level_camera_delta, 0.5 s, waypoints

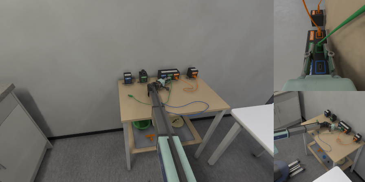R 302 662 1045, 78 0 62, 0 100 0, 27. Base. Camera 709, 0 61 79, 100 0 0

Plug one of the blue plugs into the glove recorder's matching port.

R468451469497503501500 B500500500
